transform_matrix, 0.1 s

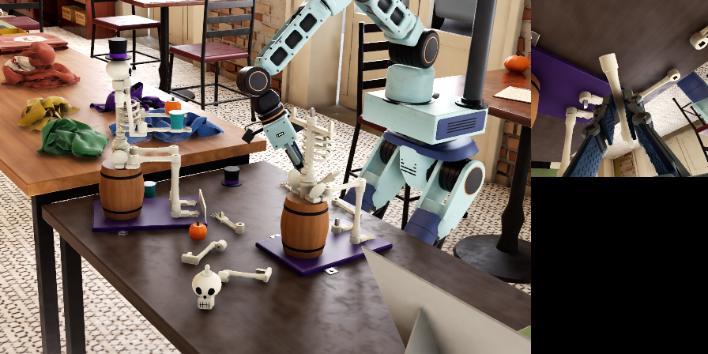R 489 139 102, -41 32 -85, -61 -79 -1, 14. Base. Camera 1569 1392 741, -56 -75 -36, -81 59 4
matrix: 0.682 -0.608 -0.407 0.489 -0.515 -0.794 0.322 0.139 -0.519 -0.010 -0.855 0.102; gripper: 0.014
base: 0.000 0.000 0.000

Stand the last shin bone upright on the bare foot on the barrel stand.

matrix: 0.476 -0.760 -0.443 0.489 -0.540 -0.650 0.535 0.156 -0.694 -0.016 -0.719 0.112
